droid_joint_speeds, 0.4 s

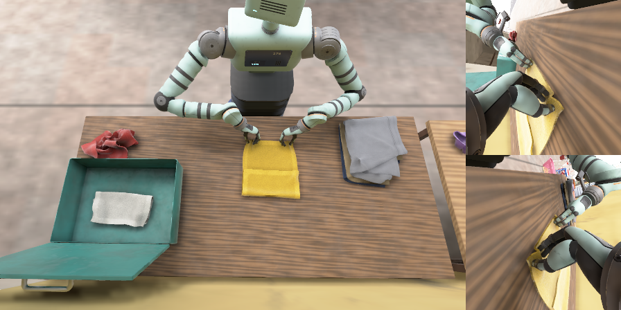R joints 54 56 -65 133 53 -59 11, 393 -56 16, 43 2 -90, 1 100 2, 16, tips 12 25 105, 17 56 106, 4 51 106. L joints 25 46 -29 132 75 -79 -20, 401 117 16, 43 0 -90, 2 100 1, 17, tips 12 -25 105, 17 -57 106, 3 -53 106. Torso joints 183. Base. Camera 854 -129 1135, -33 -1 -94, -1 100 -1

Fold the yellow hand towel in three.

[0.01, -0.03, 0.00, -0.01, 0.00, -0.02, 0.02, 1.00, 0.002, 0.016, 0.000, 0.000, 0.000, 0.000, 0.000, -0.017, 0.000, 0.01, -0.01, -0.01, 0.00, -0.01, -0.01, 0.02, 0.96, 0.002, -0.016, 0.000, -0.002, -0.007, 0.001, 0.000, 0.018, 0.000, 0.000, 0.000, 0.000, 0.000]
